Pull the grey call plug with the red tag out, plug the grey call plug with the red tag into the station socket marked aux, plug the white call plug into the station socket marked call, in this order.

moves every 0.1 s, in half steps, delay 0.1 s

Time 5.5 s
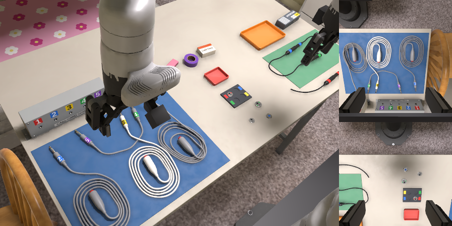C553 R613630409500600500421500439085e689530405 L492614334500600500421500439085e569528321

hold
L500504509
L501512522501500502500
L502524545504500502500
L503532563505500504492
L505540578506500506500
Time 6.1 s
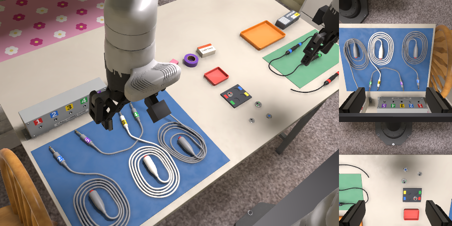C553 R613630409500600500421500439085e689530405 L492619342498600502421500439085e570528324

L506544587507500505482
L503546590508500507500
L504548592508500507474
L506546591508500507500
L505546589508500507488
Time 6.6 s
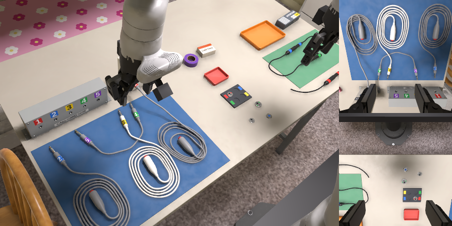C553 R613630409500600500421500439085e689530405 L493631367493599509421500438057e569531332

L504546592508500507500
L504548592508500507486
L506548591508500507500
L506546591508502507494
L504544588508502507500
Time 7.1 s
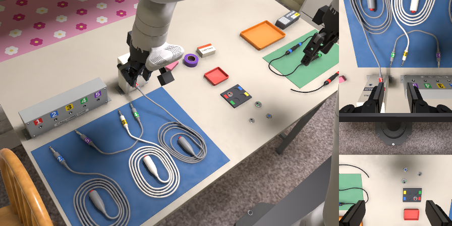C553 R613630409500600500421500439085e689530405 L495644392488598516421500439032e568536344

L503540579508500507500
L503532563
L500520541505500504500
L497510523
L499504507
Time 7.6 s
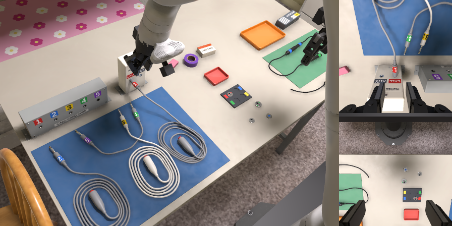C553 R613630409500600500421500439085e689530405 L495652407484597520421500439032e567541351

hold
hold
hold
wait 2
L499498498
hold
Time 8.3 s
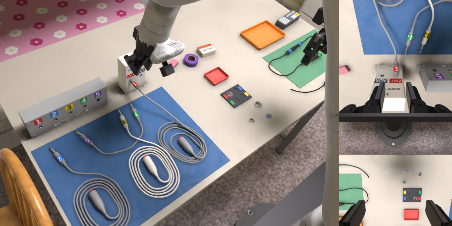C553 R613630409500600500421500439085e689530405 L495652407484597520421500439032e567541351

hold
hold
L497512502
L496526505
L493546508
L491556512
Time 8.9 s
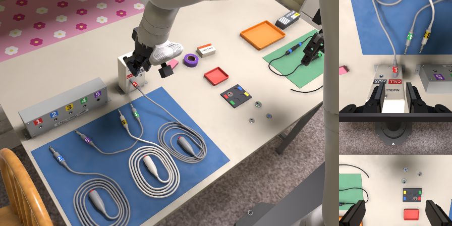C553 R613630409500600500421500439085e689530405 L494656407484597520421500439032e565543354

L489568513
L489566513
L491554512
L493540508
L494528506e482514505
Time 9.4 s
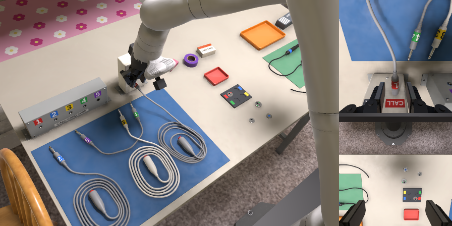C553 R613630409500600500421500439085e689529405 L491672411484597520421500439032e559551360

L496522505
L497512502
hold
hold
L502500499500500500468
hold
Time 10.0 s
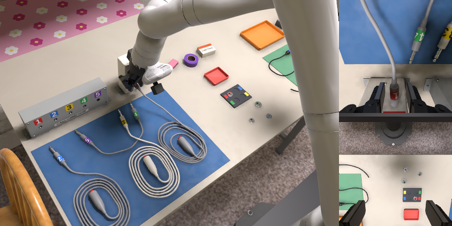C553 R613630409500600500421500439085e689529405 L491676412484597520421500439032e557552361

hold
hold
hold
hold
hold
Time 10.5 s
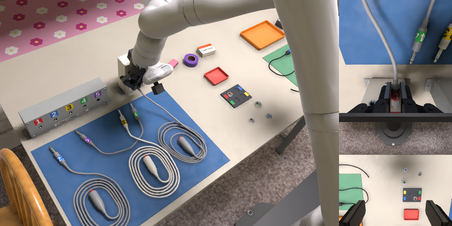C553 R613630409500600500421500439085e689530405 L491676412484597520421500439011e557552361

hold
L504500491
L511500482
L519500473
L523500468
L523500468
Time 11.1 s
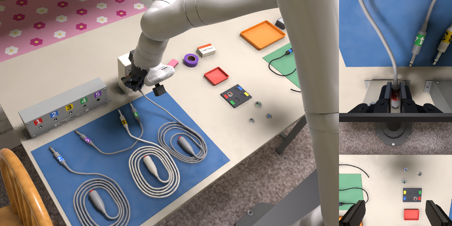C553 R613630409500600500421500439085e689530405 L493676409484596521421500439011e559550358

L522498474
L529498481
L539500492
L544502512
L534500524
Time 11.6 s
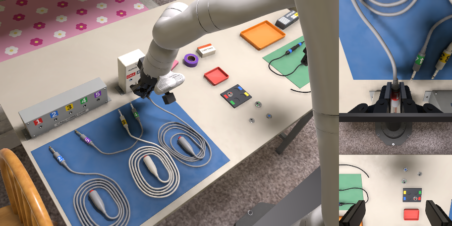C553 R613630409500600500421500439085e689530405 L501676404484597521421500439011e564546356

L519500526
L505500520
L497502511
L499500505
hold
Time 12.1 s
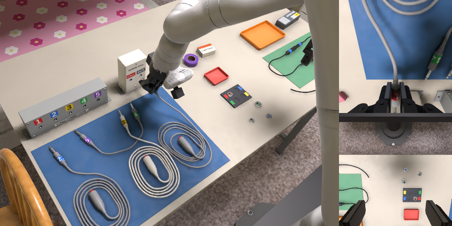C553 R613630409500600500421500439085e689530405 L505676409484597520421500439011e566547359

hold
L498500504
L493498508
L491498512500498500500
L491500512
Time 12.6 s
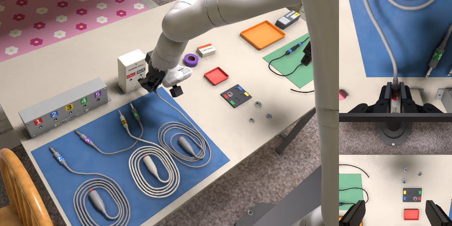C553 R613630409500600500421500439085e689530405 L504676411484597520421500439011e566547360

L492500514
L491500512
L490498510
L490498510
L490500510
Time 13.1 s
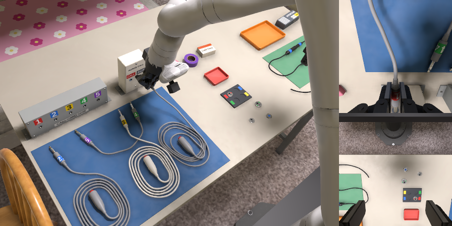C553 R613630409500600500421500439085e689530405 L502676414484597520421500438011e565550362

L487498514
L487498514
L487500514
L485500518
L482498522
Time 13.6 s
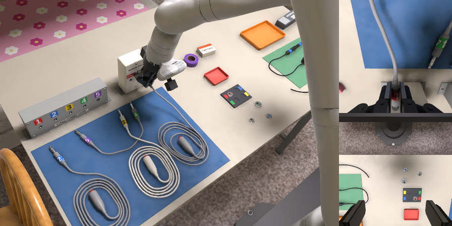C553 R613630408500600500421500439085e689530405 L500676416484597520421500438011e564551364

L483498519
L487498517
L489498513
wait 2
L496498505
L501498497
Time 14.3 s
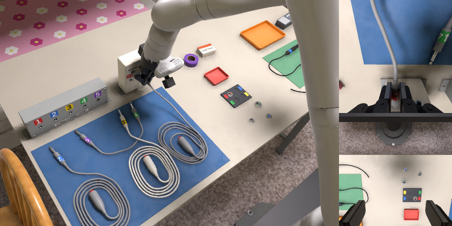C553 R613630408500600500421500439085e689530405 L499676418485597520421500438011e563553365

hold
L502498496
hold
hold
L502498496500500500519
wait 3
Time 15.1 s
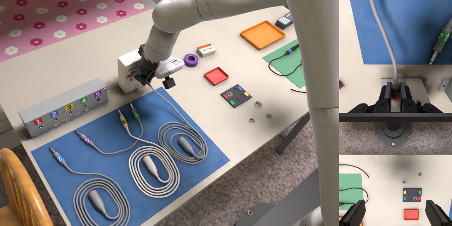C553 R613630409500600500421500439085e689530405 L499676418484597520421500438011e563552365

hold
hold
L500500500
hold
L501494497
L505482493
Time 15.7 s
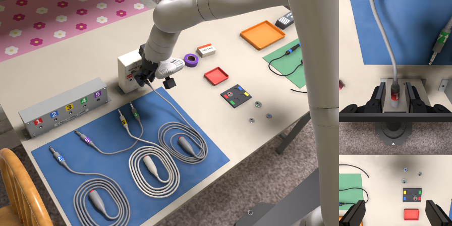C553 R613630409500600500421500439085e689530405 L499675417484597520421500438030e564552364

L506466483
L504454468e511464464
L493464447500504500503e496466452
L472490431500512500500e471478450
L459514420499516498504e452490452
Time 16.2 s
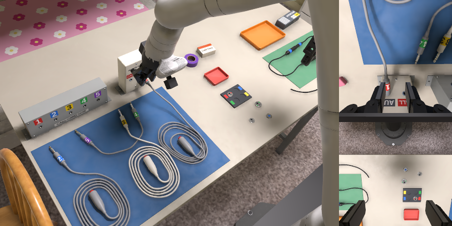C553 R613630409500600500421500439085e689530405 L497667406484596521419500442030e563544354

L454518416499518498500e443496449
L456514424500518500500e447498447
L463516431500518500500e453500453
L469512446500514500500
L478508462499508498500
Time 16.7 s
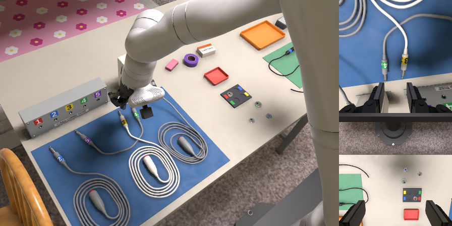C553 R613630409500600500421500439085e689529405 L486671386488597523411499455034e550544342

L490506478499504498500
L496502493500502500500
L499502498
hold
hold
hold
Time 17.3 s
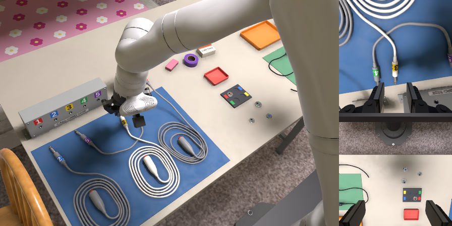C553 R613630409500600500421500439085e689530405 L485672383489597523410500457034e548544340

hold
L501500502
hold
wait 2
L500514500
L500528500
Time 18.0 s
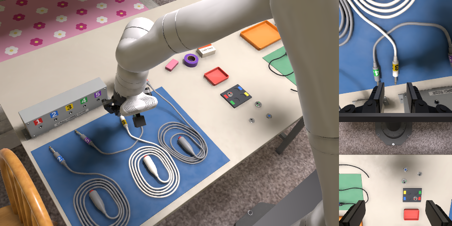C553 R613630409500600500421500439085e689530405 L485673384489597523410500457034e548544340

L502546499
L498550501
L500548500
L499536498
L500524500
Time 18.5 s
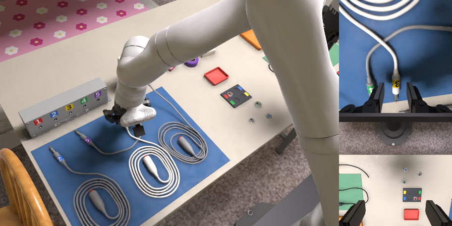C553 R613630409500600500421500439085e689530405 L485684384489597523410500457034e543549343

L502520499
L500510500
hold
L500500500
L500500500500500500466
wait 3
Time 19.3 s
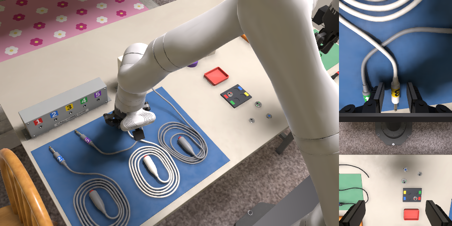C553 R613630409500600500421500439085e689530405 L485688384489597523410500457034e541551343

hold
hold
L500500500
hold
hold
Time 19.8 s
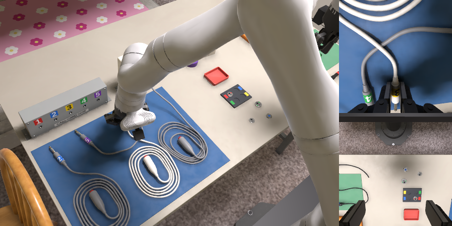C553 R613630409500600500421500439085e689530405 L485688384489597523410500457012e541551343

hold
L500488500
L501474502
L504454507500494500500
L512448514500488500500
L529452532500484500500
L543470547500482500500
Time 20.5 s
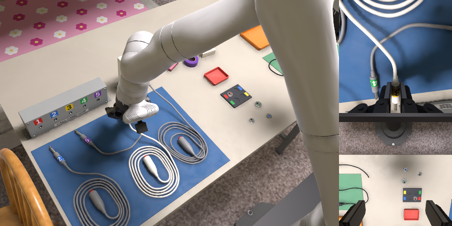C553 R613630409500600500421500439085e689530405 L487678386487597523412500452012e550545344

L551484556500480500500
L546490557498482501500
L533498550498488501500
L518502543500494500500
L501502530e500508512
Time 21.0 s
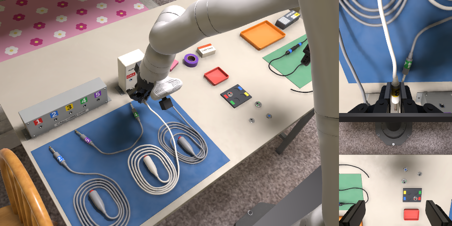C553 R613630409500600500421500439085e689530405 L498674399484597520420499440012e562545354

L496500521e492508507
L494500510e495504503
hold
hold
hold
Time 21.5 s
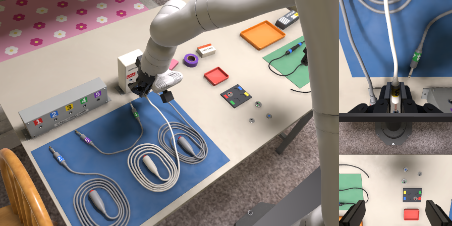C553 R613630409500600500421500439085e689530405 L497674404484597521421500439012e561546356

hold
L499500498
hold
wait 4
L496500505
L493498508
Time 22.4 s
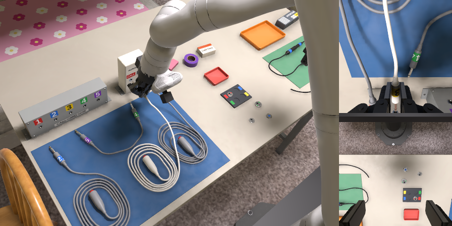C553 R613630409500600500421500439085e689530405 L497674404484597521421500439012e561547356

L493498511
L491498512
L491500512
L491500512
L491500512
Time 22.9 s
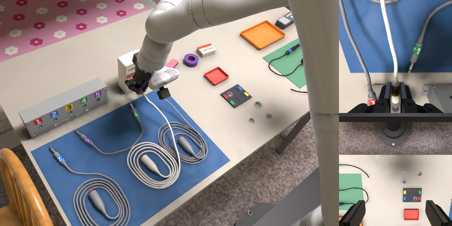C553 R613630409500600500421500439085e689530405 L495674407484597520421500439012e560549358

L491500512
L491500512
L489500513
L487498514
L487498514
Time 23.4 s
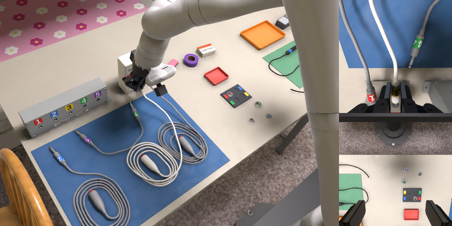C553 R613630409500600500421500439085e689530405 L493674409485597520421500439012e559550360

L485498518
L482498522
L480498525
L479498528
hold
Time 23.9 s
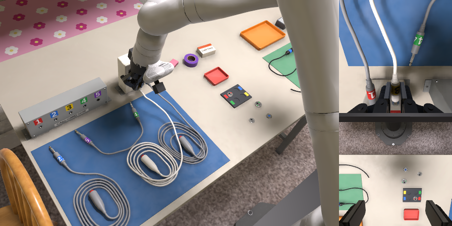C553 R613630409500600500421500439085e689530405 L491674412486597519421500439012e558553362

L489500513
hold
hold
L491498512
L487498514
L487500514
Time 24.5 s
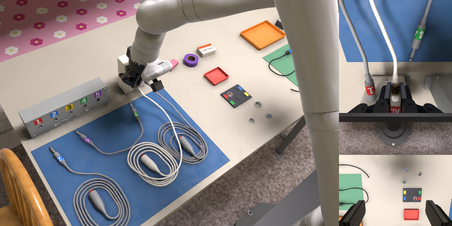C553 R613630408500600500421500439085e689530405 L490674412486597519421500439012e558553362

hold
hold
L494500506
L500500500
L501500497
hold
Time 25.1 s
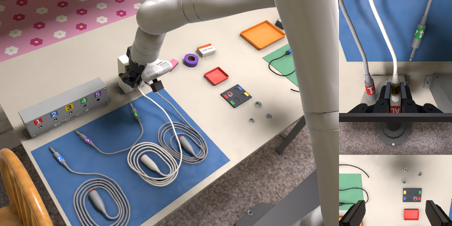C553 R613630409500600500421500439085e689530405 L491674412484597521421500439012e558552361

hold
L501500497500498500516
hold
hold
hold
L501498502
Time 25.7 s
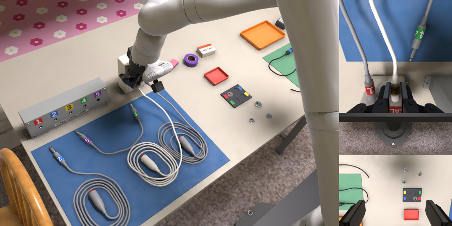C553 R613630409500600500421500439085e689530405 L491675412484597520421500438026e558552361

hold
L500492500
L502480499
L502460496
L506444494
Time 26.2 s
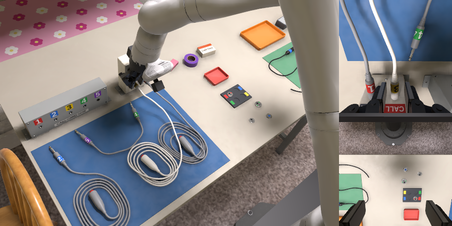C553 R613630409500600500421500439085e689530405 L491671412484597521421500438028e560550360

L508430486
L517420481
L520422475
L520432475
L518448478
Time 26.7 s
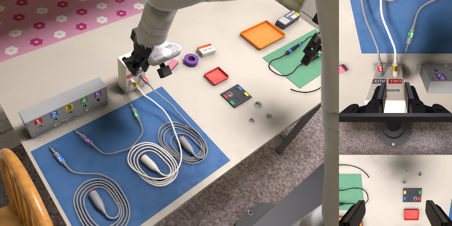C553 R613630409500600500421500439085e689530405 L495651407484596521421500438028e569540351

L510464485
L504480491
hold
hold
hold
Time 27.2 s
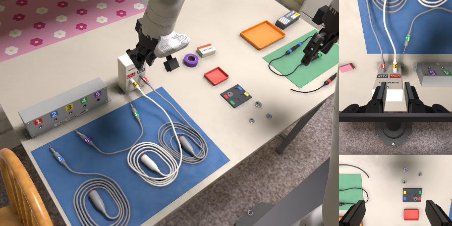C553 R613630409500600500421500439085e689530405 L497644404484597521421500438028e571538348

hold
L500500500
hold
hold
hold
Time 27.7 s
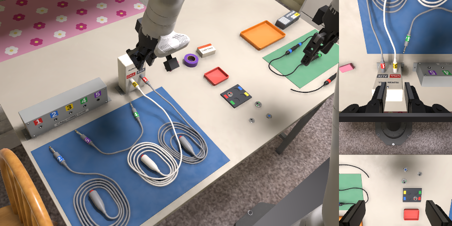C553 R613630409500600500421500439085e689530405 L497644404484597520421500438028e571538348

hold
hold
hold
hold
hold
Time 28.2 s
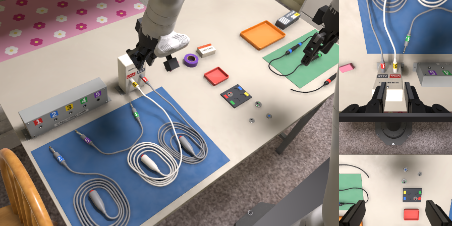C553 R613630409500600500421500439085e689530405 L497644404484597520421500438028e571538348

done
